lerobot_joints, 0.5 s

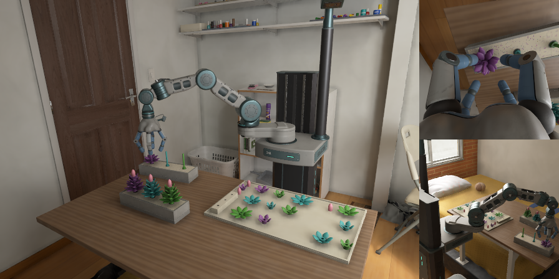R joints 61 -14 45 65 -1 69 -86, 482 -504 131, 1 0 -100, 77 64 0, 69, tips 0 -44 157, 44 0 158, 0 43 157, -44 0 157. Torso joints 584. Base. Camera 1450 539 601, -78 -55 -30, -57 82 -4
{"j1.pos": 60.6, "j2.pos": -13.8, "j3.pos": 44.8, "j4.pos": 65.1, "j5.pos": -0.7, "j6.pos": 69.5, "j7.pos": -85.6, "grip.pos": 43, "thumb_x.pos": 0.0, "thumb_y.pos": -44.1, "thumb_z.pos": 157.5, "index_x.pos": 43.6, "index_y.pos": 0.0, "index_z.pos": 157.6, "middle_x.pos": 0.0, "middle_y.pos": 43.5, "middle_z.pos": 157.1, "ring_x.pos": -43.6, "ring_y.pos": 0.0, "ring_z.pos": 157.1, "t1.pos": 584.1, "forward.pos": 0.0, "left.pos": 0.0, "turn_left.pos": 0.0}

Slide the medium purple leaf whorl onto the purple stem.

{"j1.pos": 59.4, "j2.pos": -21.7, "j3.pos": 23.5, "j4.pos": 93.5, "j5.pos": -0.3, "j6.pos": 62.3, "j7.pos": -76.5, "grip.pos": 40, "thumb_x.pos": 0.0, "thumb_y.pos": -42.3, "thumb_z.pos": 156.7, "index_x.pos": 40.6, "index_y.pos": 0.0, "index_z.pos": 157.1, "middle_x.pos": 0.0, "middle_y.pos": 41.3, "middle_z.pos": 157.1, "ring_x.pos": -41.5, "ring_y.pos": 0.0, "ring_z.pos": 157.1, "t1.pos": 584.0, "forward.pos": 0.0, "left.pos": 0.0, "turn_left.pos": 0.0}
